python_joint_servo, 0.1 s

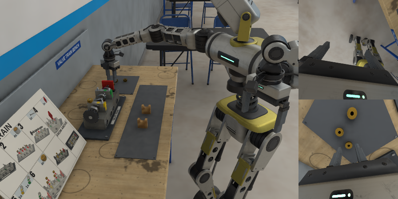R joints 83 75 -101 46 -79 75 -55, 380 -661 46, 0 0 -100, -43 90 0, 40. L joints 14 111 16 131 -54 97 -136, 257 311 292, 0 0 -100, 0 -100 0, 110. Torso joints 439. Base. Camera 833 748 745, -38 -77 -50, -89 46 -4
right.servo_j([1.442, 1.304, -1.765, 0.807, -1.376, 1.317, -0.966])
right.gripper.move(0.040)
left.servo_j([0.243, 1.946, 0.271, 2.295, -0.947, 1.691, -2.373])
left.gripper.move(0.110)
torso.move(0.439)
base.move(0.000, 0.000, 0.000)

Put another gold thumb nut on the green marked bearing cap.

right.servo_j([1.438, 1.304, -1.765, 0.810, -1.375, 1.313, -0.963])
